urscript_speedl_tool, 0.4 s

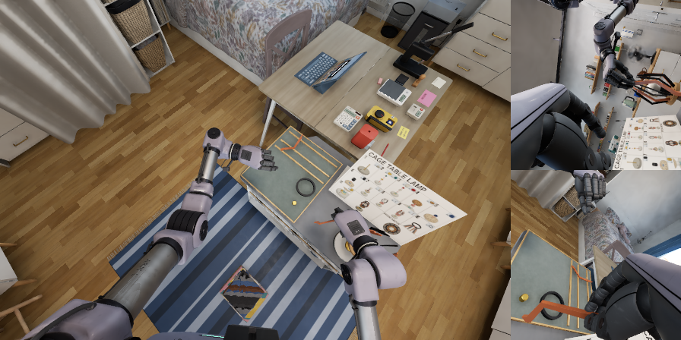R 293 699 82, 17 95 27, -40 -18 90, 0, tips 15 40 124, 21 54 125, 5 54 125, -12 43 55, -28 40 51. L 69 689 292, 84 53 10, -48 65 59, 8, tips 15 -30 125, 22 -63 126, 5 -43 74, -11 -40 66, -27 -38 59. Base. Head 5 69. Camera 1006, 0 93 36, 100 0 0

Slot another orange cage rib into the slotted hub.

speedl(in_tool([-0.039, -0.195, -0.009, 0.51, -0.56, 0.45]), a=5) # right
rq_move(255) # right
set_thumb([0.000, 0.000, 0.000]) # right
set_index([0.000, 0.000, 0.000]) # right
set_middle([0.000, 0.000, 0.000]) # right
set_ring([0.000, 0.000, 0.000]) # right
set_little([0.000, 0.000, 0.000]) # right
speedl(in_tool([0.000, 0.000, 0.000, 0.00, 0.00, 0.00]), a=5) # left
rq_move(234) # left
set_thumb([0.000, 0.000, 0.000]) # left
set_index([0.000, 0.000, 0.000]) # left
set_middle([0.000, 0.000, 0.000]) # left
set_ring([0.000, 0.000, 0.000]) # left
set_little([0.000, 0.000, 0.000]) # left
set_base([0.000, 0.000, 0.000])
set_head([0.00, 0.00])
